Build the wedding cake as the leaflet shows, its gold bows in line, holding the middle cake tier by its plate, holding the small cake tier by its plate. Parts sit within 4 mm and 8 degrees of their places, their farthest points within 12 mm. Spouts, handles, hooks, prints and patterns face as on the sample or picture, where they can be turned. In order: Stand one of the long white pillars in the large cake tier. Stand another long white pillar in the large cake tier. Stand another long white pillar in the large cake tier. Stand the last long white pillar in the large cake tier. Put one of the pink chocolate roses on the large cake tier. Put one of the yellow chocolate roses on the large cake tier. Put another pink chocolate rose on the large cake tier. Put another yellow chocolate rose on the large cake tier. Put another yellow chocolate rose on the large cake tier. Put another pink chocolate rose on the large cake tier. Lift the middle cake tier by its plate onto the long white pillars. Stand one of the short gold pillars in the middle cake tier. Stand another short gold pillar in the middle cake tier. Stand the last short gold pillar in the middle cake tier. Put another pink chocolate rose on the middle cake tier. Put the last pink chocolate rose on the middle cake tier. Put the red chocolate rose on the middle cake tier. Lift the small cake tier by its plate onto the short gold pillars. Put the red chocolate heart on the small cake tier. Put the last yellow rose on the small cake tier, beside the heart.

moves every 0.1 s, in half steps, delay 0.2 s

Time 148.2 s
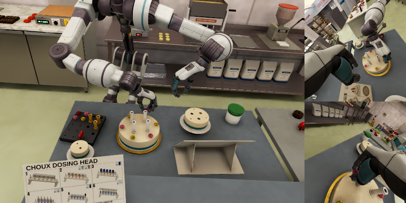C538 R507718521500600501597500525016t521540653i530576654m505577654e381656555 L549661492500600501591500541028t521466653i530418655m506418655e618633597

R500504500
R500516500
R500528500t500507498m501497499
R499530501
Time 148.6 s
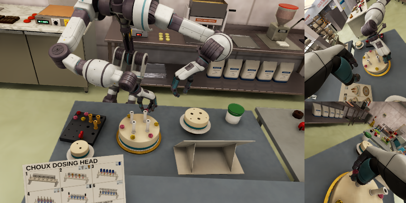C538 R507718521500600501597500525017t521539653i530576655m505577654e380656555 L549661492500600500591500541028t521466653i530418655m506418655e618633598

R499522501
R500516500
R500512500
hold
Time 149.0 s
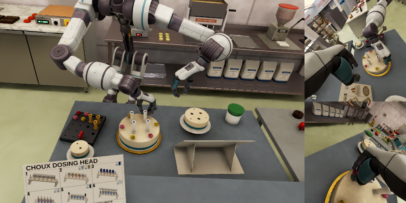C538 R507724521500600501597499525017t521539653i529576655m506577654e381659557 L549661492500600500591500541028t521466653i530418655m506418655e618633598

Rt500508498i500495498m500496498
Rt500509498
Ri500495498
R500506500t501512497i500494498m500495499
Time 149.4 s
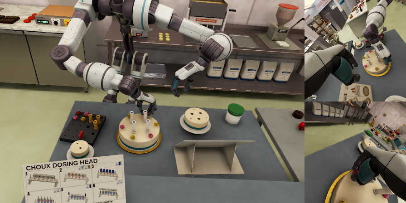C538 R507725522501600501597499525016t521540653i530576655m506577654e381660557 L549661492500600500591500541028t521466653i530418655m506418655e618633598

R500512500t501516495i500491497m500494498
R500518500
R499520499t501516495i499491497m501493497
R500522500e503504500
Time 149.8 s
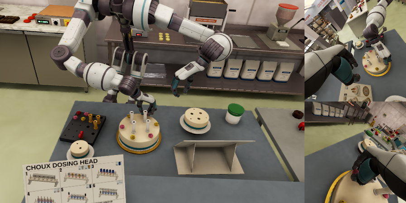C538 R507725522500600501597499525015t521540653i530575654m505577654e381660557 L549661492500600500591500541028t521466653i530418655m506418655e618633598

R500524500
R500524500
R500518500
R500518500t502516495m500495498
